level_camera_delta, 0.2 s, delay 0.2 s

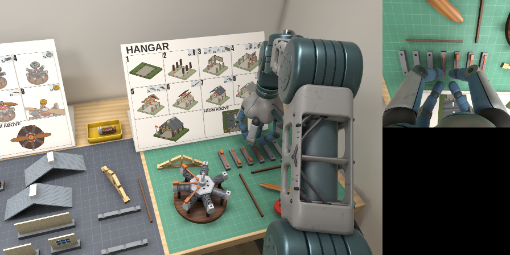R 214 634 646, 0 100 -1, -89 0 45, 22, tips 0 -21 158, 21 0 157, 0 21 157, -21 0 157. Base. Camera 688, 3 68 73, 100 -5 0

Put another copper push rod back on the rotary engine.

R506508504501502500501t500499500i500500500m500500500r500500500 B500500500
